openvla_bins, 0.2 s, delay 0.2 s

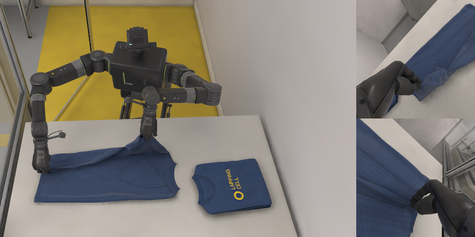R -635 252 1873, -8 62 78, 10 79 -61, 0, tips 14 40 125, 22 49 125, 8 50 127, -13 47 121, -28 49 110. L -157 75 1830, -6 44 90, 8 -89 44, 0, tips 13 -41 125, 22 -50 126, 1 -50 126, -13 -47 122, -28 -49 109. Base. Camera 2465, 8 -65 -76

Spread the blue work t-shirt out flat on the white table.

125 128 127 129 127 129 1 128 128 128 128 128 128 128 128 128 128 128 128 128 128 128 128 145 123 132 127 130 1 128 128 128 128 128 128 128 128 128 128 128 128 128 128 128 128 128 128
